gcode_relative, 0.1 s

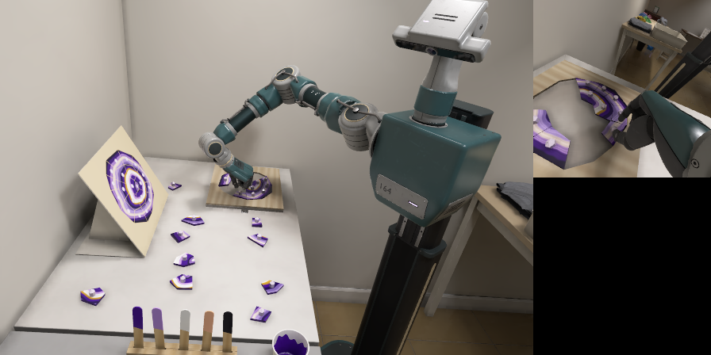R 154 -558 861, -18 -25 -95, -81 58 0, 8, tips 15 30 124, 15 63 126, 7 43 68, -10 41 60, -22 41 55. Base. Camera 805 391 1512, -55 -69 -47, -81 58 10

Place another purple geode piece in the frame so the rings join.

G91 G1 X7.3 Y13.1 Z3.0 A-0.1 B-1.1 C-1.5 S7.5
M100 (middle) 0.0 0.2 1.5
M100 (ring) 0.1 -0.4 1.4
M100 (little) -0.2 0.4 0.9
